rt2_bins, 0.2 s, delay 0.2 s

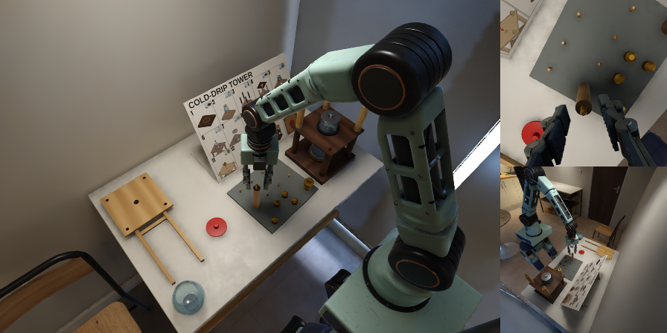R 454 28 141, 1 0 -100, -66 -75 -1, 40. Base. Camera 79 401 914, 45 -41 -80, -67 -75 1

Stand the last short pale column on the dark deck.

0 128 128 119 128 128 128 182 128 128 128
